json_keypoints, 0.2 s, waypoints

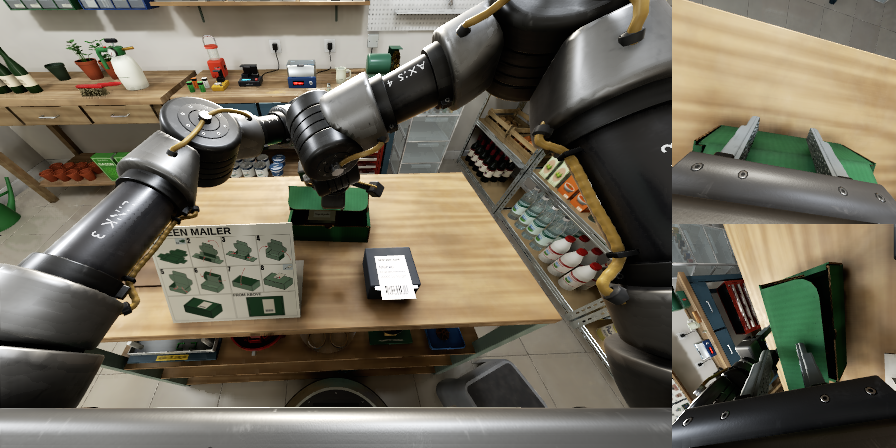R 567 1 1054, 66 -2 -75, -75 3 -66, 34. L 725 41 929, 27 -14 -95, -4 -99 14, 66. Base. Head 0 49. Camera 128 0 1420, 66 0 -75, 0 -100 0
{"right": {"points": [488.0, 4.5, 1144.1, 587.2, 0.7, 1071.5, 546.3, 2.2, 1035.8]}, "left": {"points": [692.6, 58.3, 1042.9, 723.3, -1.7, 934.6, 726.8, 83.8, 922.7]}, "base": [0.0, 0.0, 0.000], "head": [0.000, 0.848]}

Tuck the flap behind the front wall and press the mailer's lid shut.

{"right": {"points": [484.1, 4.6, 1123.3, 583.2, 0.8, 1050.5, 542.0, 2.3, 1014.8]}, "left": {"points": [686.8, 53.5, 1042.1, 717.4, -6.5, 933.8, 720.9, 79.0, 921.8]}, "head": [-0.001, 0.847]}
